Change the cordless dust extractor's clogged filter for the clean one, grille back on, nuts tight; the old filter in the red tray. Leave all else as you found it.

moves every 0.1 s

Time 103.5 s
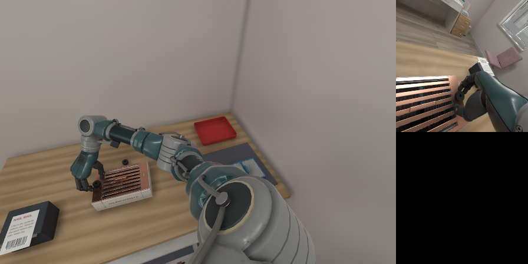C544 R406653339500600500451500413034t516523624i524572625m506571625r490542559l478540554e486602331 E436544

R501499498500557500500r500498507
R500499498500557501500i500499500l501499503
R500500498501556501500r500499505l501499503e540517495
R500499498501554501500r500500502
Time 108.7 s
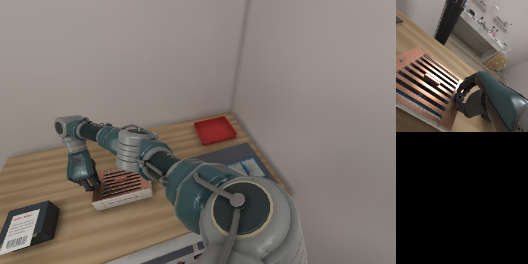C544 R406653339499600500531500405018t515531624i524564626m506563626r490542556l478542551e464588324 E436544

R502495498t502513496i498490497m500492497r500501499
hold
hold
hold
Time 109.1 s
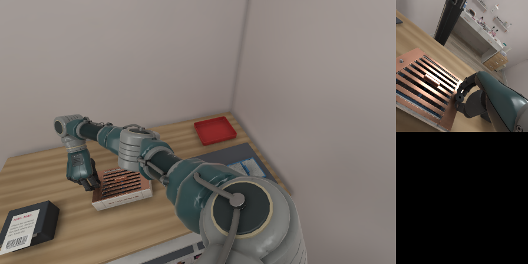C544 R406652339500600500530500405018t515530625i524564626m506562625r490543556l478542551e464588324 E436544

R500491499500508499500
R499484499500518500500
R494485501500528500500
R489492501500534500500e519505511
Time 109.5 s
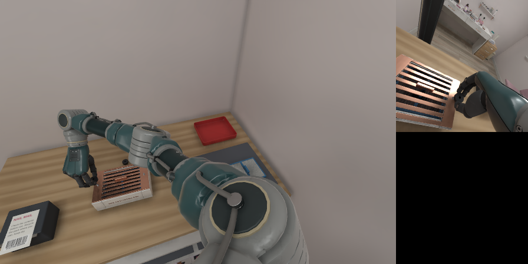C544 R404647339500600500503500400018t515530625i524564626m506562625r490543556l478542551e470590328 E436544

R483498501500538500500
R483503502501539500500
R483505502501539501500
R484506502501539501500
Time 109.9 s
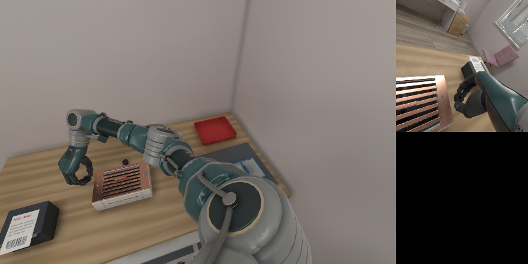C544 R397648341501600500451500413018t515530625i524564626m506562625r490543556l478542551e478594331 E436544

R484507503501539501500
R483508503500539501500
R484509502500539501500
R485510502501539500500
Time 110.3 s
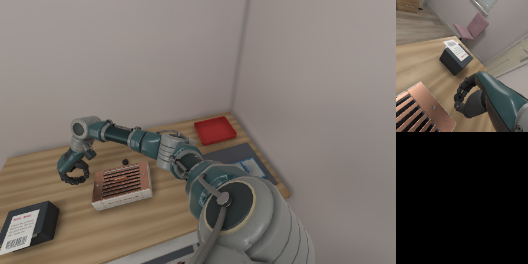C544 R390652342500600499413500451018t515530625i524564626m506562625r490543556l478542551e486600332 E436544

R486511502501539500500
R487513502501539501500
R489515501501539501500
R491516500501539500500t502515496m500494498
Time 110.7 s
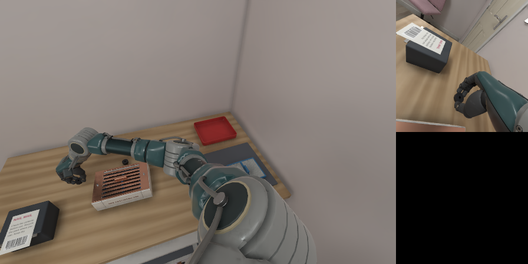C544 R385657343500600499400500504018t515530625i524563626m506562625r490543556l478542551e489605330 E436544

R493517500501539500500
R494517500501539500500
R496518499502539500500
R498518499502538500500
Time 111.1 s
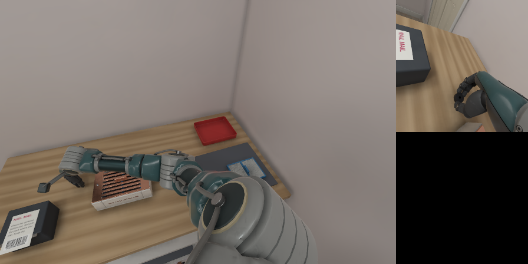C544 R382664344500600499416500554018t516530625i524564626m506562626r490543556l478542551e487611324 E436544

R500518498501529500500
R501514499501519500500
R502509499501509500500
hold
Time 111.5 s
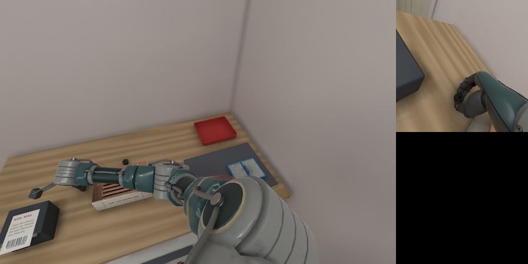C544 R383669344500600500431500573018t516530625i524564626m506562626r490543556l478542551e483615318 E436544

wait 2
R500500499
hold
R500501499
R501503499
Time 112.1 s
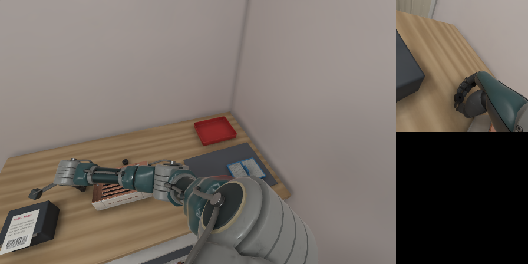C544 R382669344500600500431500573018t515530625i524563626m506562625r490543556l478542551e483615318 E436544

R501499499
hold
hold
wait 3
Rt503514496i499492497m500495498
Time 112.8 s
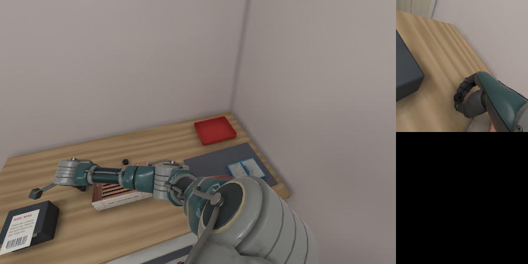C544 R382669344500600500431500573018t516529625i524563626m506562625r490543556l478542551e483615318 E436544

R501498499t501506499i499496499m500498499
Rt499500500i500501500m500501500
Rt499499500
Rt500499500i500502500m500502500
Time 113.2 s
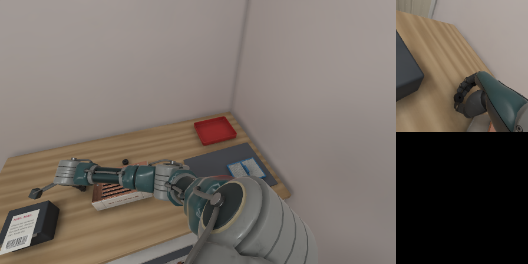C544 R383669344500600500431500573021t515528625i524565626m506563626r490543556l478542551e483615318 E436544

R500498498t500498500i500502500m500502500
R500496498t500496500i500504500m500504500
R500493499t500492500i500508500m500510500r500498504l500500503
R501485499r500499504l500499503
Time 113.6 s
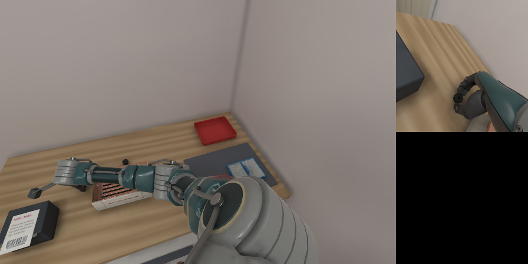C544 R382668344500600500431500573030t515524625i524569626m506568626r490543556l478542552e483615318 E436544

R501478499r500498507l501498506
R501482499r500500504
R500492498r500500504l500500503
R500498498r500500502l500500502
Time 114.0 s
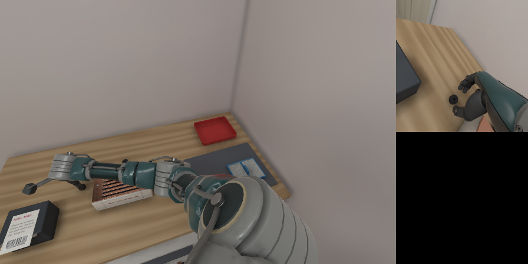C544 R383662344500600500431500573040t515519625i524574626m506574626r490541563l479540557e483614319 E436544

Rr500500502l500500502
Rl501499502
Rr500499501
R501499499r500499501
R501499500
hold
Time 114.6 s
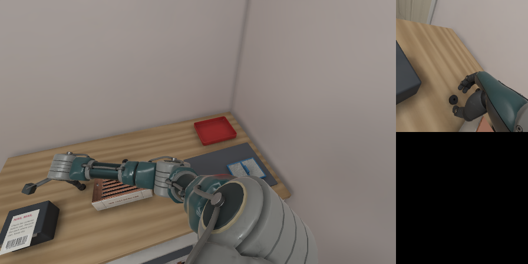C544 R383662344500600500431500572040t515519625i524574626m506574626r490540566l479539560e483614319 E436544

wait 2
Rt499499500i499502500m500500499
Rt499493501i498510502m499491495
Rt499482501i495521501m499474477
Rt500473499i493526498m499473462
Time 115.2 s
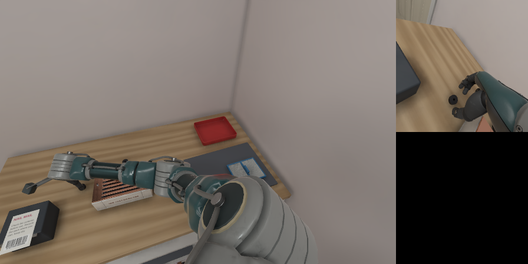C544 R383662344500600500431500573046t515512626i522584628m507563618r490540566l479539560e483614319 E436544

Rt500475497i494521496m498481459
Rm500492474
hold
Ri499502500m501499494
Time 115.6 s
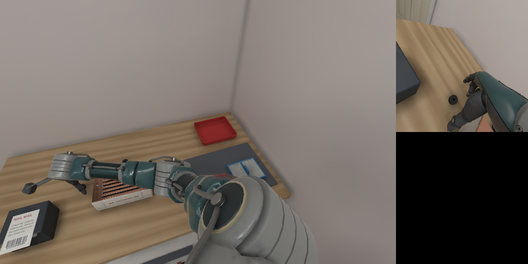C544 R383662344500600500431500573071t515489623i516605624m506544579r490540566l479539560e483614319 E436544

Ri499501500
Rt501500500
R501492498503497499500t500505502i499489502m500500499
R501478497510490497500t500510502i499489502
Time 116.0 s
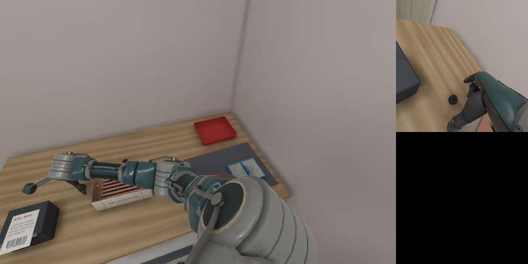C544 R383661344500600501430499572070t515488623i515603624m506543575r490540566l479539560e484613320 E436544

R506467496517483495500t500515501i500489501
R515464495520479494500i500490500
R527469494521477494500i500497500
R536478494522477494500t500504499i500496500
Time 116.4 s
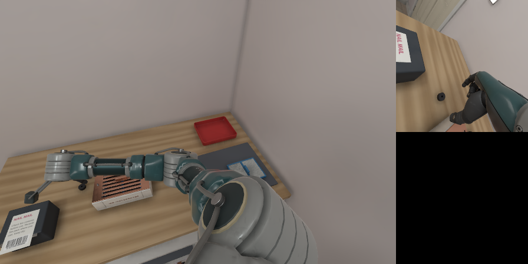C544 R388648344503596528413489548048t515504625i515589626m506543574r490540566l479539560e491610327 E436544

R542488494522477494500i500498500e547488525
R545496494522477493500t500503500i500496500
R546500495522477493500t500501500i500500499
R546502494522477493500t500503500i500497500
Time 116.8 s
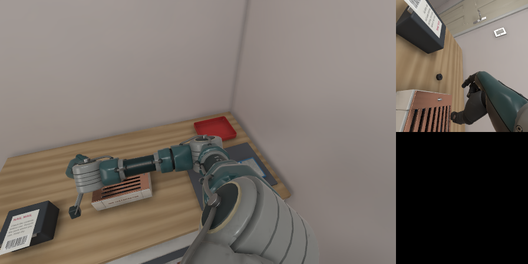C544 R403644343498584554403486518044t515506625i515587626m506543574r490540566l479539560e511605336 E436544

R545502495521478494500t500499500i500501500
R543502495520479494500t500499500
R538503496518481495500t500499500i500501500
R530504496515484496500
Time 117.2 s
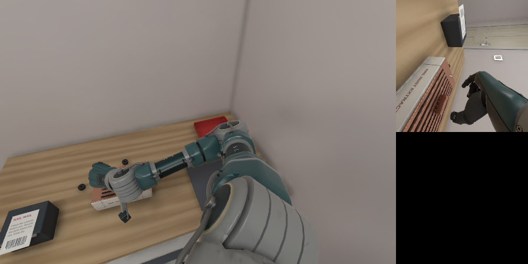C544 R420644342484566573401494484044t515506625i515587625m506543574r490540566l479539560e529595341 E436544

R520505497510489497500
R509503498505495498500
hold
hold
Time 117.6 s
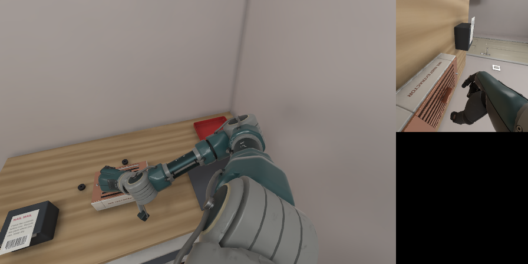C544 R427646341476557578404500471044t515506625i515587625m506543574r490540566l479539560e534592341 E436544

hold
hold
R500510501500499500500t500504500i500495500
R500520503
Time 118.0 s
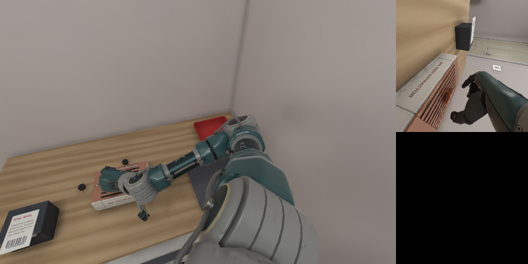C544 R427648342476557578405500470041t515508625i515585625m506543574r490540566l479539560e534592341 E436544

R500523503i500495500
R499517501t500503500i500495500
R500510500t500503500i500495500
Rt500503500i500495500
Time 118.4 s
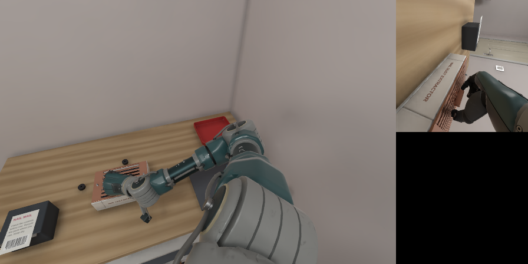C544 R427655343476558578405500470034t515512625i515579625m506543574r490540566l479539560e533596339 E436544

R500499499t500503500i500495500
Rt500504500i500495500
Rt500504500i500495500
Rt500504500i500499500
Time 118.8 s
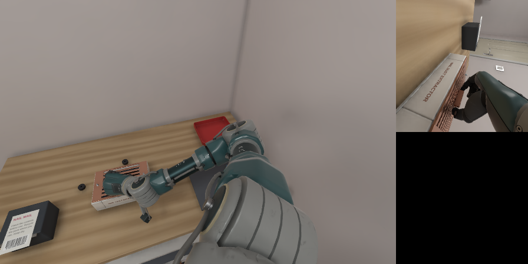C544 R427655343476558578405500470028t515516625i515574626m506543574r490540566l479539560e533596339 E436544

Rt500504500i500501500
Rt500505500
Rt500501500i500498500
Rt500506499i500492499m500500499l500500499
R500498498t500511498i501486498m500500497r500500497l500500497
R500495499t501516497i502483496
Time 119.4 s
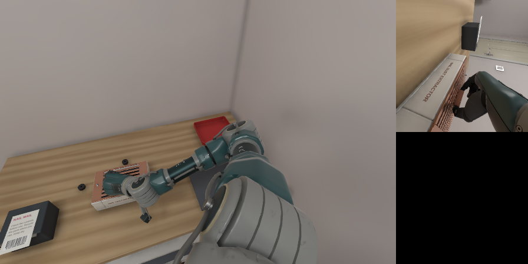C544 R427654343476558578405500470024t515519624i515573626m506543572r490540564l479539558e533596339 E436544

R501488499m500500497r500500497
R501482499t501517496i502483496m500500497r500500497l501501497
R501486498m500500497
Rm500500497r500500497
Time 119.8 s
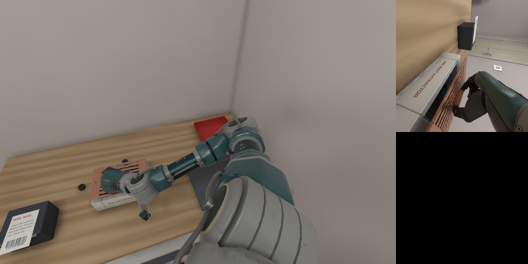C544 R427650343476558578405500470024t516519624i515573625m506543569r490540561l479540555e534593341 E436544

Rm500500497r500500497l500500498
R500499499
Rt500516497m500500497r500501497l500500498
hold
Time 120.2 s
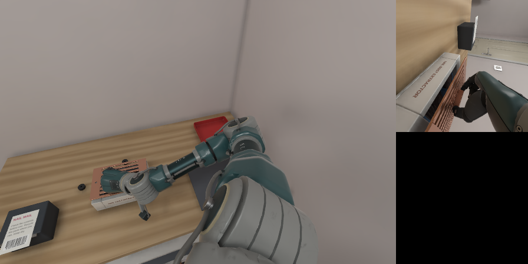C544 R427650343476558578405500470024t516519624i515573625m506543565r491541558l479540552e534593340 E436544

hold
R505491508t500517497m500501498r499501499l500501499e504486505
R510484520e511473509
R516485536
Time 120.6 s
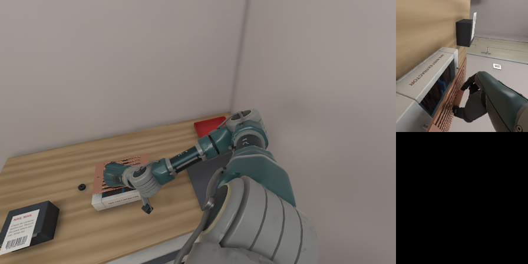C544 R429646348476557578405500470024t516519624i515572625m506544563r490542556l478541551e536588342 E436544

R520494545m500501499r500502499l500501499
R523498551
R524499552499500500500
R524498551
